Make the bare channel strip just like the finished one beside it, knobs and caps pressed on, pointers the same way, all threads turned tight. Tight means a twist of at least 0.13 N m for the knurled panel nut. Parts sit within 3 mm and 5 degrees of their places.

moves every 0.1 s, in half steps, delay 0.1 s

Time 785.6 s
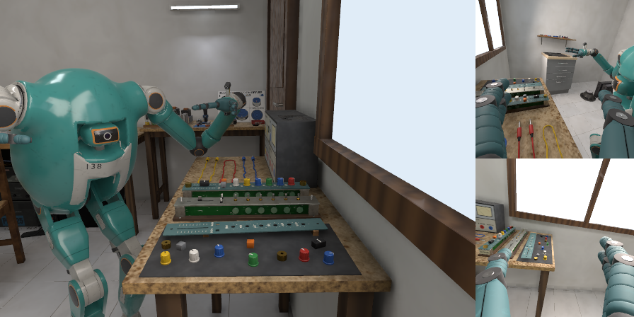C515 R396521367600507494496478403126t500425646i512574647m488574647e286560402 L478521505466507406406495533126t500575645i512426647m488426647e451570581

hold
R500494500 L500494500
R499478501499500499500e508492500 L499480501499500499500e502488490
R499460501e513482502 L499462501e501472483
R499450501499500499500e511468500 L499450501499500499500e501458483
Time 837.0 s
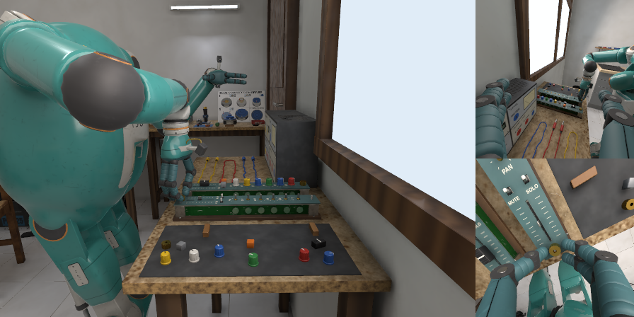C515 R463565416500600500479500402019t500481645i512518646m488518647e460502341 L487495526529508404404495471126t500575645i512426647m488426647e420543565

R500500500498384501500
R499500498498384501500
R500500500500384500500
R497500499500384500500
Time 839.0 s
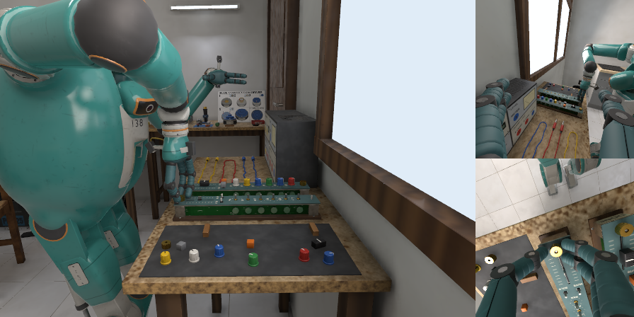C515 R463565415500600500525500597017t500482645i512517646m488517647e465484343 L487495526529508404404495471126t500575645i512426647m488426647e420543565

R501500502500520500500t500505500i500495500m500494500e500498500
R501500502501554502500t500505500i500495500m500494500
R498500501503590501500t500500499i500495500m500494500
R498500501502606499500t500500499i500498500m500499499
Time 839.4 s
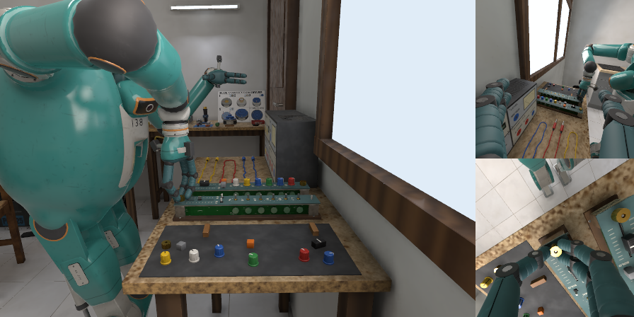C515 R463565415500600500561500579008t500486646i512511647m488511648e464486343 L487495526529508404404495471126t500575645i512426647m488426647e420543565

R498502501500608500500t500506498i500498499m500496498
R498502501501608502500t500510497i500496498m500494497e499516498
R498500501500610500500t500512496i500494497m500491496
R498500501500610500500
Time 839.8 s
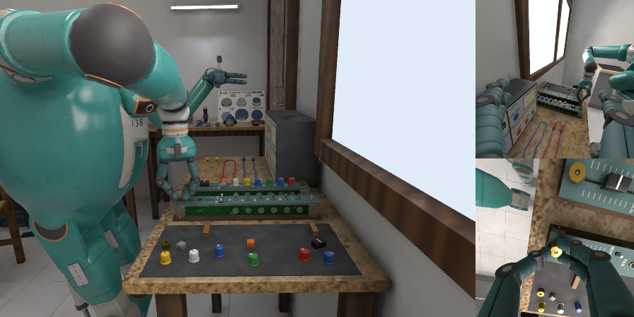C515 R462565415500600500600500510006t500487645i512511647m488511647e464490342 L487496526529508404404495471126t500575645i512426647m488426647e420543565

R501500502500608500500
R501500502500608500500i500493497
R500500500502608499500
R502500499502610499500
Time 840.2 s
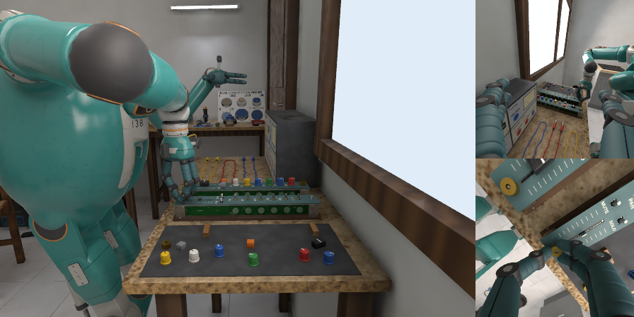C515 R462565416500600500576500435006t500488645i512511646m488511647e463496341 L487495526529508405404495471126t500575645i512426647m488426647e420543565

R502500499500610500500e492516498
R502500499500610500500
R502500499500608500500
R501500497501608502500
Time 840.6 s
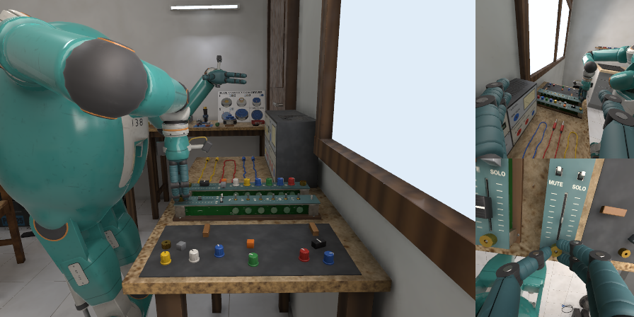C515 R463565416500600500504500400006t500487646i512511646m488511647e461500341 L487495526529507404404495471126t500575645i512426647m488426647e420543565

R501500497500610500500
R501500497500608500500e495520498
R501500497500600500500
R499500498500564500500
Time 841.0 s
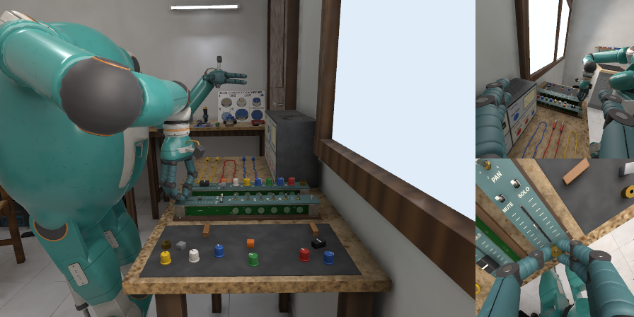C515 R463565416500600500432500427006t500487646i512510646m488511646e459505341 L487496526529508404404495471126t500575645i512426647m488426647e420543565

R499500498500524500500
hold
hold
Rt500505498i500497499m500496499
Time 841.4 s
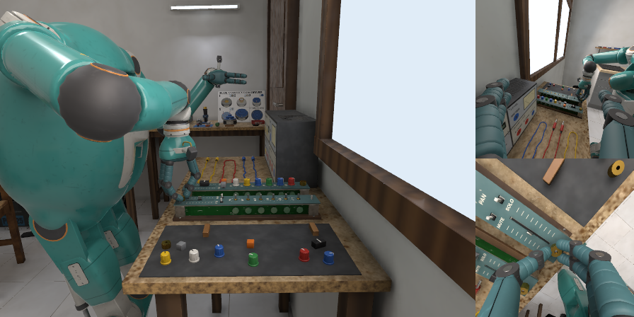C515 R463565416500600500424500435006t500487646i512510646m488511647e459506341 L487495526529508404404495471126t500575645i512426647m488426647e420543565

R497498499498492501500t500499500i500499500m500500501
R495498498497456499500t500498500i500502500m500501500
R493498499496418500500t500498500i500503500m500503500
R493498499496400500500t500498500i500504500m500505500
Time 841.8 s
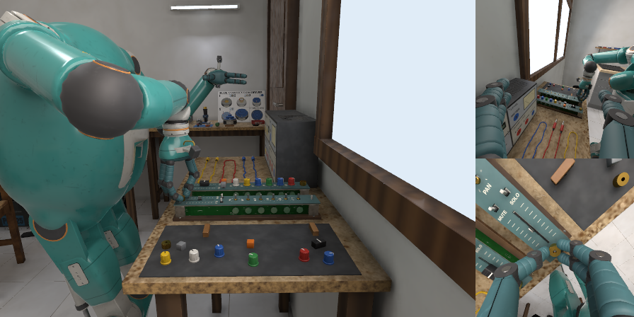C515 R463565416500600498448499415011t500483646i512512646m488512647e460504341 L487495526529508404404495471126t500575645i512426647m488426647e420543565

R493500499496396502500t500497499i500505500m500506500
R494502497496398502500i500505500
R496504497498406501500e508476502
R499504498498440501500
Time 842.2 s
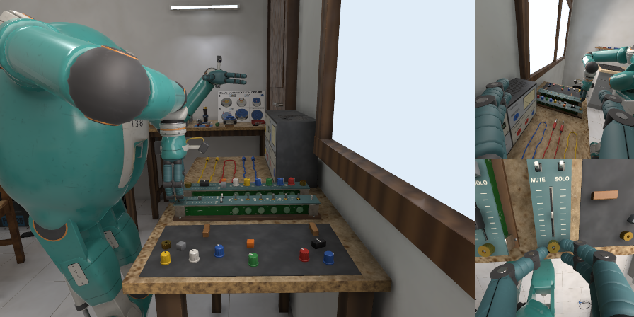C515 R461565415501600497520497402019t500481645i512517646m488517647e462499342 L487495526529508404404495471126t500575645i512426647m488426647e420543565

R499502498498478501500
hold
hold
R500504500500500500500t500503500i500497500m500495499
Rt500504500i500496500m500494499
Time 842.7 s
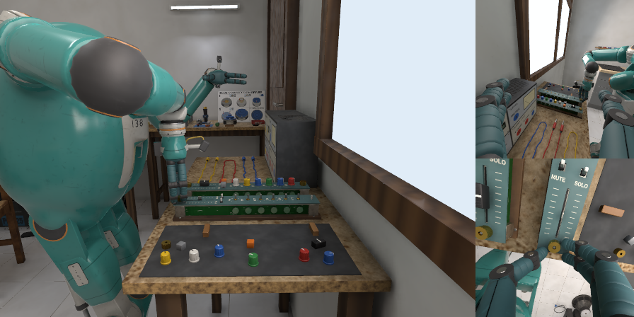C515 R461565415501600497530497405019t500481645i512517646m488517647e463498342 L487496526529508404404495471126t500575645i512426647m488426647e420543565

R500506500m500495500
R500506500500506500500t500504500i500499500m500495500
R500506500500534500500t500499500i500501500m500496500
R500506500500562500500m500495500
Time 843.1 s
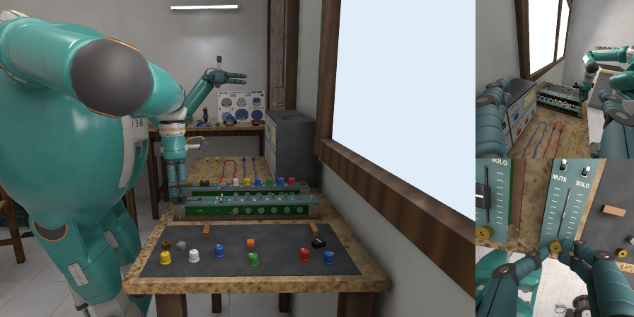C515 R461565416501600497521497402012t500484645i512517647m488510647e462499342 L487496526529508404404495471126t500575645i512426647m488426647e420543565

R503504501500576500500i500499500m500495500
R504504503500580500500m500495500
R505504504500576500500t500502500i500497499m500498499
R502504504498572501500t500509497i500492497m500494496
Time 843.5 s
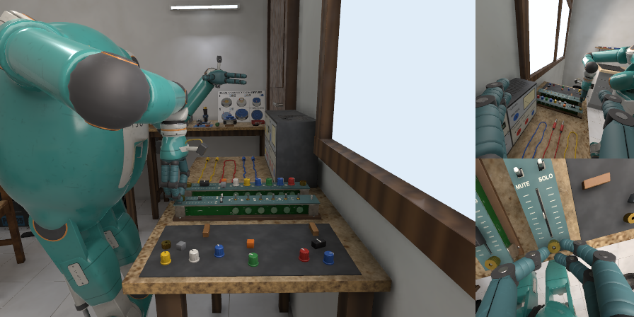C515 R461565416499600497467497406009t500484644i512515646m488505646e461503343 L487496526529508404404495471126t500575645i512426647m488426647e420543565

R502504504500570500500t500509497i500492497
R503504501500570500500t500508497i500492497m500495497e496510500
R504502500500570500500t500508497i500492497m500497499
R504502500500570500500i500491497
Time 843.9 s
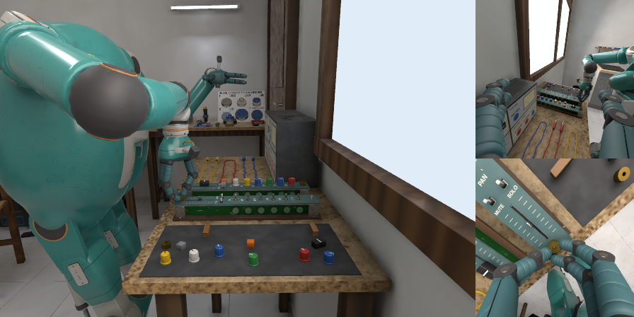C515 R462566417498600498430497429003t500487644i512514646m488500643e461506343 L487495526529507404404495471126t500575645i512426647m488426647e420543565

R504502498500570500500t500509497m500498500
R504502498500570500500t500510496i500490496m500498499
R504502495498570501500t500510496m500497499
R506502494498566501500t500511495i500489496
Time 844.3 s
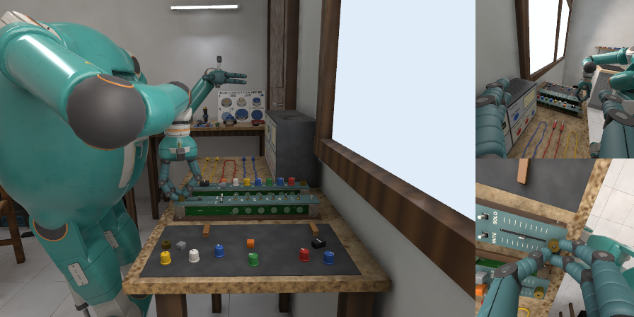C515 R462566418497600500403497477001t500488644i512513645m488499643e459510343 L487496526529507404404495471126t500575645i512426647m488426647e420543565

R503502494498542501500m500497498
R501502493500518500500t500512494i500488495m500496498
Ri500487495
Rt500513494i500486495m500496498
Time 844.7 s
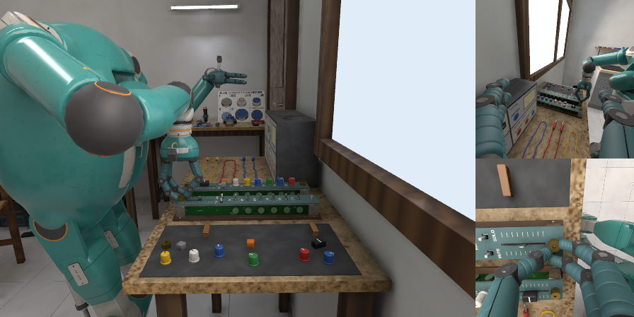C515 R463566418497600501400497494000t500489643i512513645m488498642e458511343 L487496526529507404404495471126t500575645i512426647m488426647e420543565

Rt500510495i500490496
R500498491t500504499i500496499m500499500
R500496491498496501500t500499500i500501500m500501500
R498496492498462501500t500498500i500502500m500503500
R494498494497426499500t500497499i500503499m500504500
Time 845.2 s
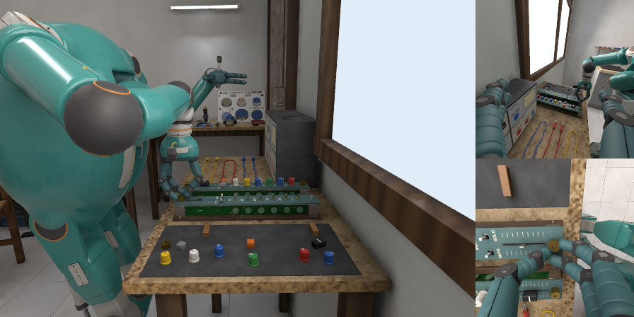C515 R463565418496600500401496489002t500486644i512515646m488498642e459510343 L487496526529507404404495471126t500575645i512426647m488426647e420543565

R495500496500408500500t500498499i500503499m500504500
R495500496500402500500i500502500
R495500496500402500500i500499500
R496500497500402500500e510472501
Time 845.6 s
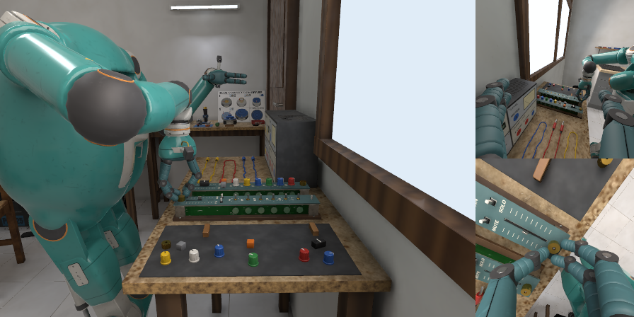C515 R462565417498600498430497428009t500483644i512517645m488502642e460506343 L487495526529508404404495471126t500575645i512426647m488426647e420543565

R496500497500402500500
R497500495500402500500
R500502496500404500500t500500501i500501501m500511503
R500504496500410500500t500499501i500502501m500513503
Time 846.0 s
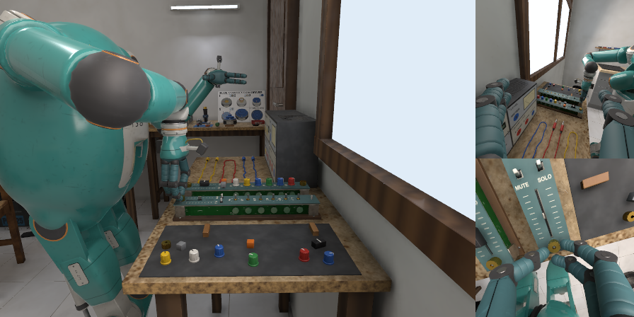C515 R461565416499600497496497400008t500483643i512516645m488502642e462500342 L487496526529508404404495471126t500575645i512426647m488426647e420543565

R501502497500442500500m500512503
Rt500498501m500507502
hold
Rt500498502
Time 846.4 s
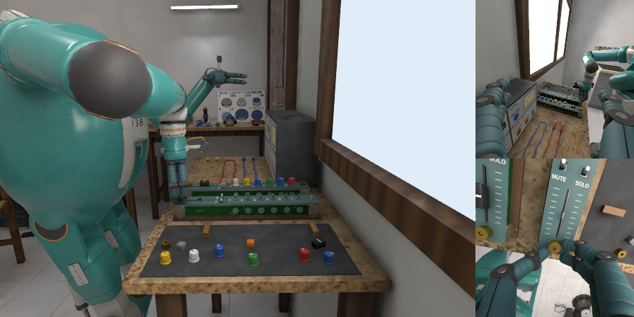C515 R461565415500600497530497405016t500483644i512517646m488516646e462499342 L487496526529508404404495471126t500575645i512426647m488426647e420543565

R500502500t500501502i500497501m500497501
R500502500499500498500t500503501i500496500
R500504500t500504500i500496500m500496500
Rt500505500i500499500m500494500
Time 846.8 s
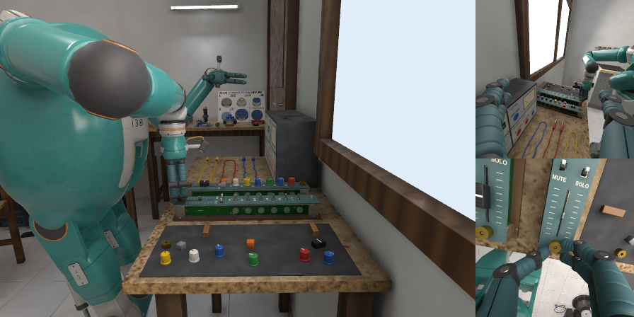C515 R461565416501600497530497405012t500485645i512516647m488513647e462499342 L487496526529508404404495471126t500575645i512426647m488426647e420543565

Rt500505500
Rt500499500m500495500
R501506497498504501500t500499500m500494500
R502506499498522501500t500505498i500495498m500497498
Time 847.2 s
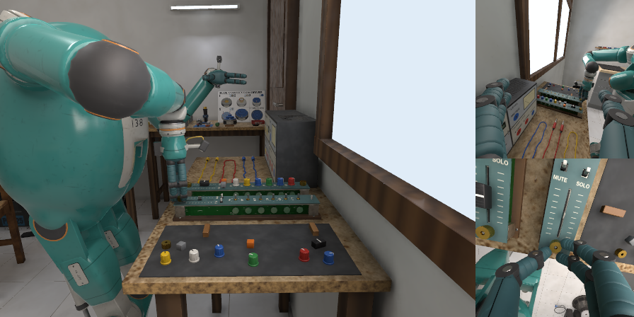C515 R461565416501600497529497404009t500486645i512516647m488507647e462499342 L487496526529508404404495471126t500575645i512426647m488426647e420543565

R502504499500544500500t500513495i500489496m500493496
R503504501499554498500t500519491i500484493m500489493
R503504501499556498500t500519491i500484494m500489495
R504504500500556500500i500484494m500493497e499508503
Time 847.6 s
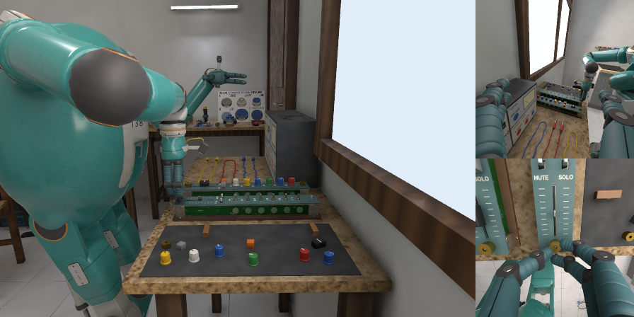C515 R461565416500600497495497400000t500490644i512515646m488498642e462502343 L486496526529507404404495471126t500575645i512426647m488426647e420543565

R504502500500556500500m500496498
R504502498498556501500
R504502498498556501500
R504502498500556500500
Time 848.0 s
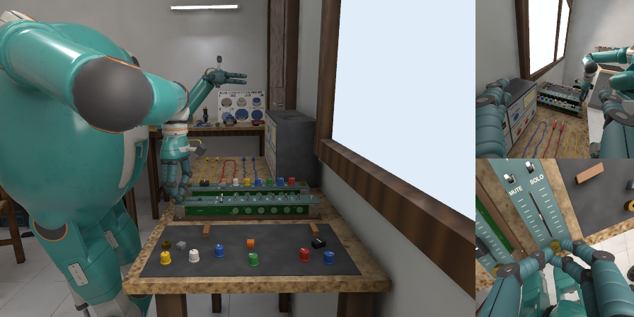C515 R461565417498600497456497410000t500490644i512515646m488498642e462504343 L487495526529507404404495471126t500575645i512426647m488426647e420543565

R503504496500552500500
R503504496500534500500
R504502495499516498500
hold
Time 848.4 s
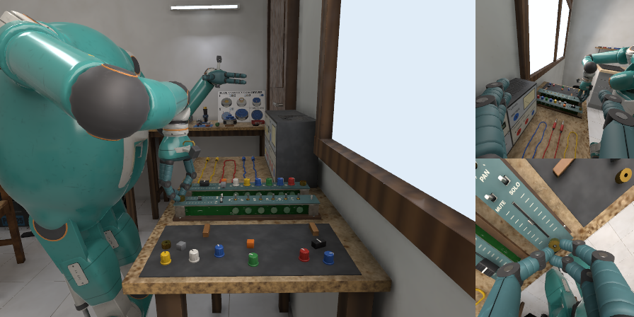C515 R461565417498600498436497423000t500491644i512514646m488498642e461506343 L486495526529507404404495471126t500575645i512426647m488426647e420543565

hold
R503496494t500512494i500488495m500497498
R504490491499502503500t500504499i500496499m500499500
R506484474501502506500t500499500i500501500m500501500
R507480451505504513500t500498499i500503500m500502500
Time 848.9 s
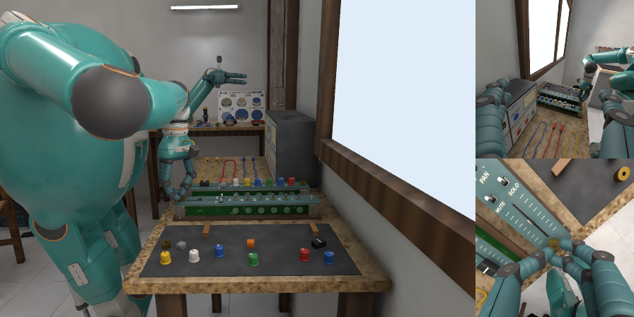C515 R461564417496600498436496424000t500489645i512513646m488498642e460504341 L487496526529507404404495471126t500575645i512426647m488426647e420543565

R505490418509504525500t500496499i500506500m500505500
R504498389512504535500t500500498i500506500m500512502
R505500384515506537500t500497500i500502500m500514503
R505502388514506538500t500496501m500513503
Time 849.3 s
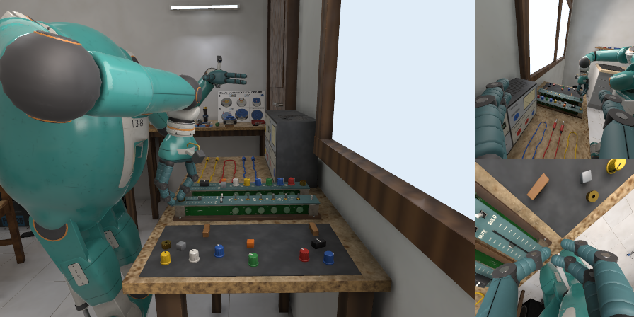C515 R462562398477597506435489425010t500485644i512519646m488506643e444494325 L487495526529508404404495471126t500575645i512426647m488426647e420543565

R506514406511504533500m500509502
R505528429509502525500m500505502
R502536462505500513500m500503501
R500534487
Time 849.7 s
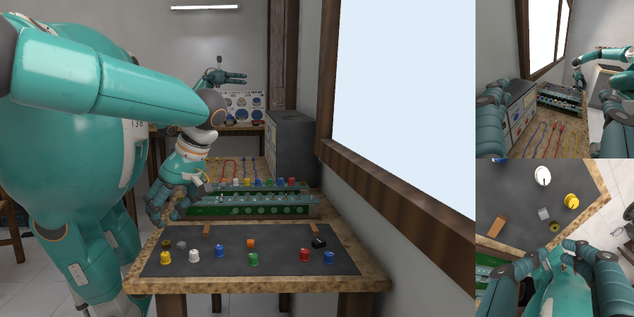C515 R463566380456589515436481426018t500482645i512518646m488517646e437493321 L487496526529508405404495471126t500575645i512426647m488426647e420543565

R499522498
hold
hold
hold
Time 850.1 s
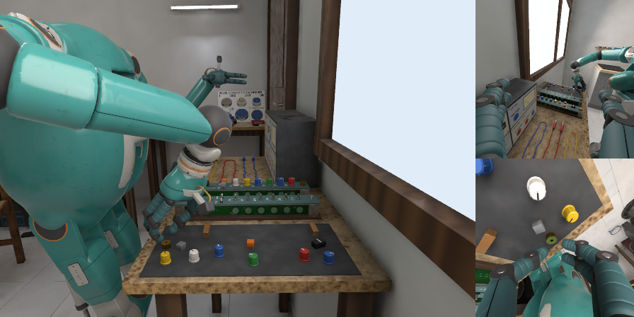C515 R463570380456589514436480426019t500482645i512518646m488518646e437495321 L487495526529508404404495471126t500575645i512426647m488426647e420543565

R499512503
R498524505
R497526504
R498520501
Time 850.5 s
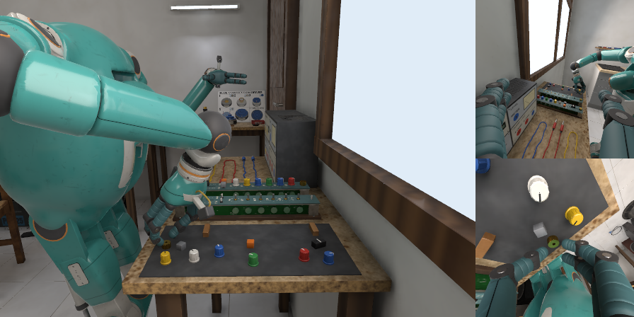C515 R462574380456589514436480426019t500482645i512518646m488518646e438497322 L487496526529508404404495471126t500575645i512426647m488426647e420543565

R498512501
Rt500499501
R499504498t500498501
Rt500497502
Rt500501501i500497500m500497500
Rt500503501i500496500m500496500
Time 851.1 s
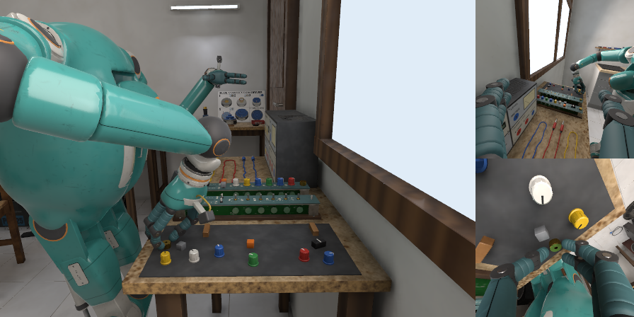C515 R463574381456589515436481426018t500483645i512518646m488518646e438498322 L487496526529508404404495471126t500575645i512426647m488426647e420543565

R499504498498500501500t500503501
Rt500504500i500496500m500496500
Rt500505500i500496500m500496500
R495506496t500501500i500501500m500496500
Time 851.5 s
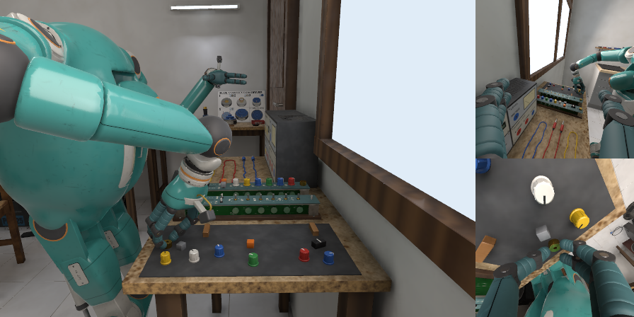C515 R463574381456589515436481426011t500485646i512515646m488513646e438498322 L487496526529507404404495471126t500575645i512426647m488426647e420543565

Rm500496500
Rm500496500
Rm500496500
Rm500496500
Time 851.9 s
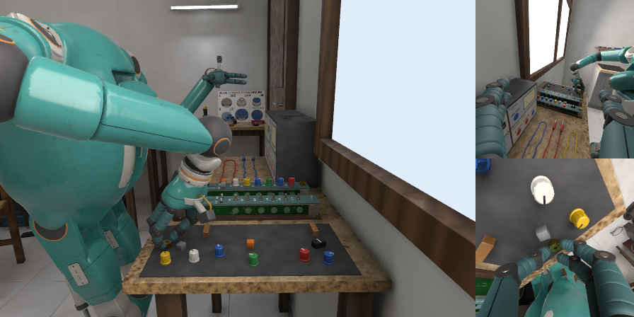C515 R463574381456589515436481426010t500485646i512516646m488509646e438498322 L487496526529507404404495471126t500575645i512426647m488426647e420543565

Rt500502500i500499500m500499500
Rt500505498i500496499m500498499
R494500497t500507497i500495498m500497498
R486480496
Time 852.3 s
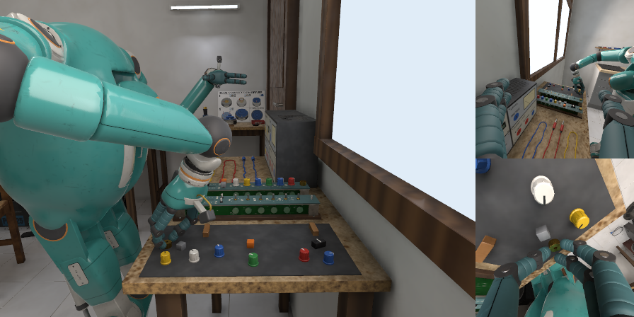C515 R463575381456589515436481426006t500487645i512515646m488506646e438498322 L487496526529508404404495471126t500575645i512426647m488426647e420543565

R482450501500502500500t500504499i500496499m500499499
R487424509496510497500t500501500i500496499m500501500
R500418516493522495500m500502501
R537444530490544490500e507466501
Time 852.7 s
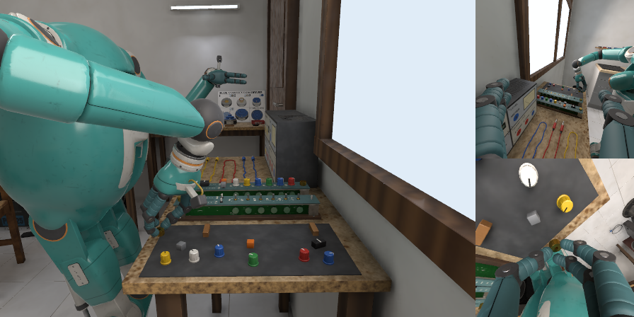C515 R460565381457589515434480428004t500488645i512516646m488504645e435492320 L487495526529508404404495471126t500575645i512426647m488426647e420543565

R574476544486564487500t500501500
R593494550489574488500
R596496551493576488500
R593496550496576488500
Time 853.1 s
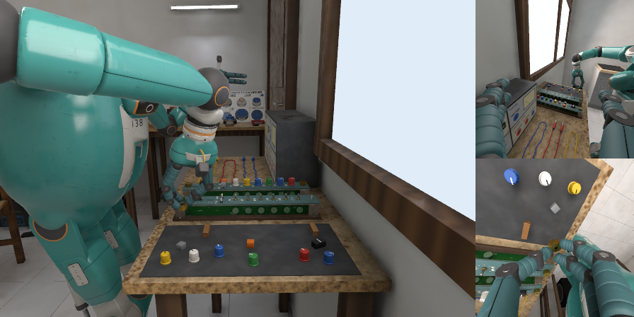C515 R476557391476594522406483471006t500487645i512515646m488505645e442490323 L487496526529508404404495471126t500575645i512426647m488426647e420543565

R591498551499578489500t500503499
R591498551504578491500t500504499m500499500
R593498550508576493500i500495499
R593498550513576495500t500504498i500495498m500498499
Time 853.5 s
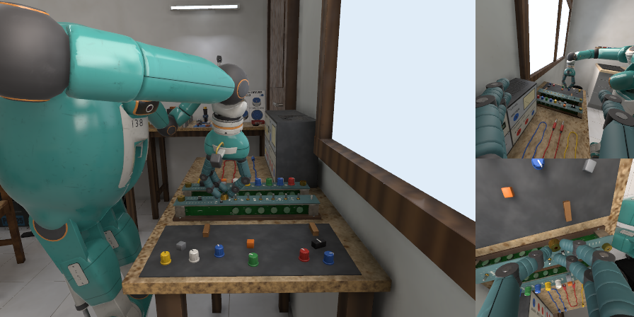C515 R497557403497595530404489527005t500488645i512515646m488505646e450494329 L487495526529508404404495471126t500575645i512426647m488426647e420543565

R593498550515576494500t500504498i500494498m500498499
R594498547519572497500t500504498
R594498544521566498500i500493498
R599498531517546498500t500504499m500499500
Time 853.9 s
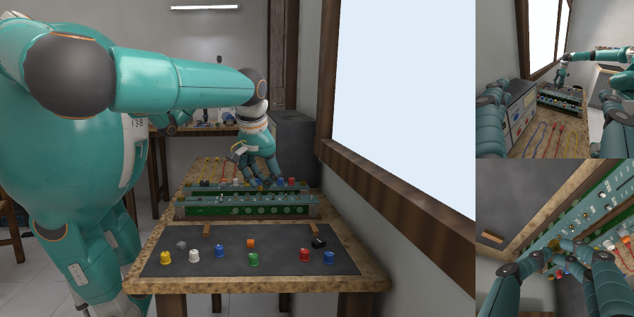C515 R518557414518591537432484572004t500488645i512515647m488504645e458500338 L487495526529508405404495471126t500575645i512426647m488426647e420543565

R602500516510524497500e542508552
R597504507504510498500e543502554
R583508503
R552520499
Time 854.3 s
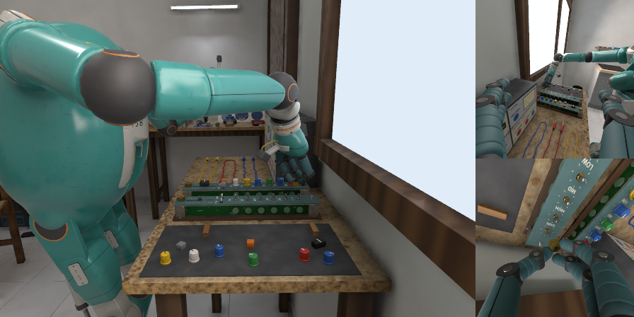C515 R539557418525589539445480581003t500488645i512515647m488503645e467502349 L487496526529508405404495471126t500575645i512426647m488426647e420543565

R527524499
R508520498
Rt500501500i500495498m500501501
Rm500502501
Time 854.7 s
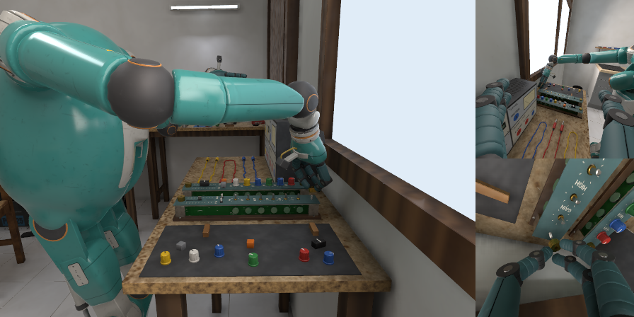C515 R545561418525589539445480581003t500488645i512515647m488503645e468503352 L487495526529508405404495471126t500575645i512426647m488426647e420543565

R500500500
R500500500501500502500
R500504496503500505500
R501506493505500509500
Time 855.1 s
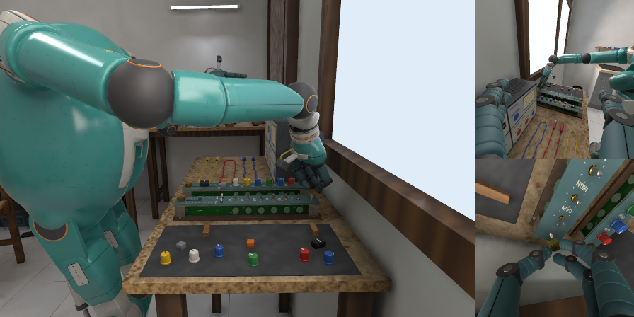C515 R545561418525589539445479581005t500487646i512515647m488504646e468504353 L487495526529508404404495471126t500575645i512426647m488426647e420543565

R499508494505500509500
R499506498
R500508500
R500510500
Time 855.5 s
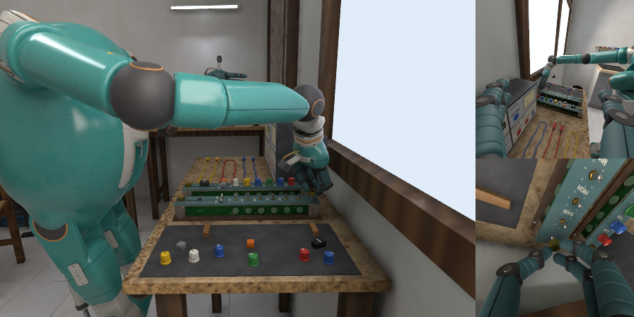C515 R544562417521589542446475580005t500487646i512515647m488504646e468504353 L487496526529508404404495471126t500575645i512426647m488426647e420543565

R500508500
hold
hold
R500502500
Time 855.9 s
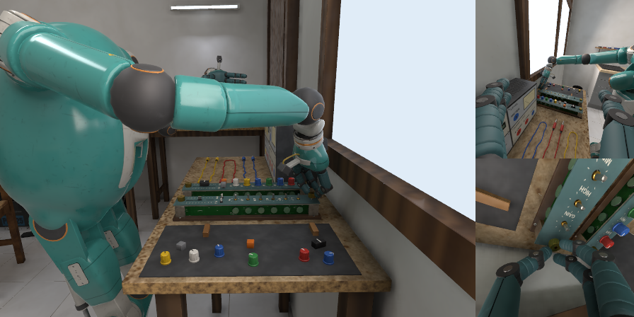C515 R544564417521589541446475580005t500487646i512515647m488505646e468505354 L487495526529508404404495471126t500575645i512426647m488426647e420543565

R500504500500504500500t500504498m500499499
R499504498500526500500i500495498
R497502499500550500500m500499500
R497500499500560500500t500503499i500494498
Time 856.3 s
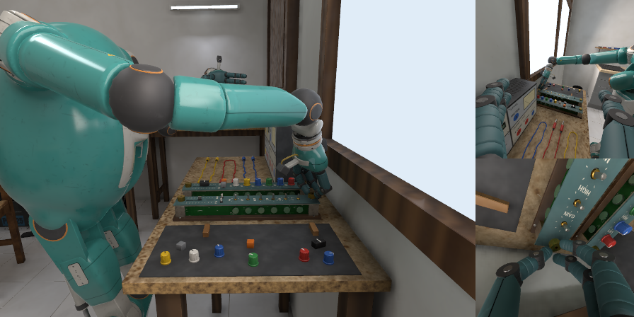C515 R544564416526589538457475587004t500488645i512515647m488504645e467505351 L487495526529508404404495471126t500575645i512426647m488426647e420543565

R497500499500562500500
R496500500500564500500
R496500500502564499500
R496502502502564499500
